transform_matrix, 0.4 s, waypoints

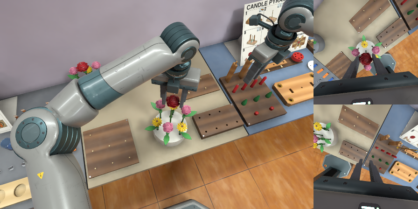R 591 -344 247, 1 0 -100, 31 -95 0, 26. L 586 -42 241, 0 0 -100, -51 -86 0, 50. Base. Camera 298 90 793, 47 -12 -88, -29 -96 -2
right matrix: 0.950 0.311 0.009 0.591 0.311 -0.950 0.002 -0.344 0.009 0.001 -1.000 0.247; gripper: 0.026
left matrix: 0.863 -0.505 -0.004 0.586 -0.505 -0.863 0.002 -0.042 -0.004 0.000 -1.000 0.241; gripper: 0.050
base: 0.000 0.000 0.000

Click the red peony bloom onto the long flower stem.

right matrix: 0.950 0.311 0.009 0.591 0.311 -0.950 0.002 -0.343 0.009 0.001 -1.000 0.247
left matrix: 0.863 -0.505 -0.004 0.578 -0.505 -0.863 0.002 -0.036 -0.004 0.001 -1.000 0.236; gripper: 0.042
